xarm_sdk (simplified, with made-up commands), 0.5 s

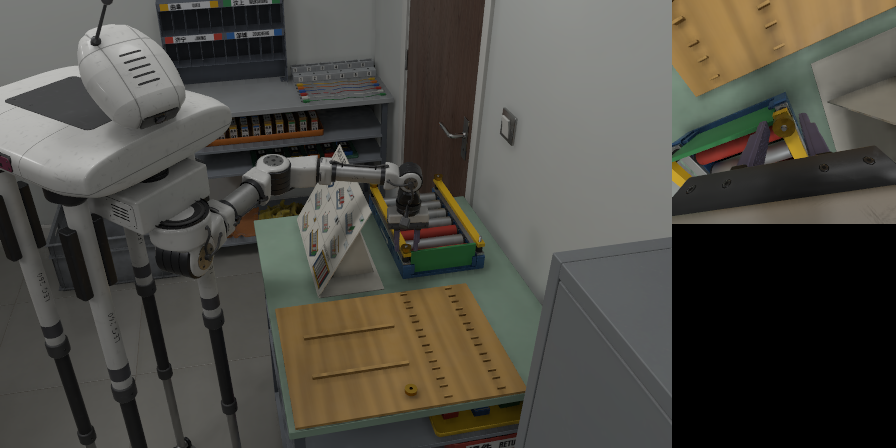R 486 582 106, 0 0 -100, -81 -59 0, 42. Base. Camera 1199 -785 1169, -48 69 -54, 83 56 -2
arm.set_servo_cartesian([486.2, 581.5, 106.2, 179.9, 0.2, -54.1])
arm.set_gripper_position(324)
base.move(0.0, 0.0, 0.0)

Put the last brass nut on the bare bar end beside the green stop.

arm.set_servo_cartesian([522.1, 522.9, 127.9, 180.0, 0.2, -37.9])
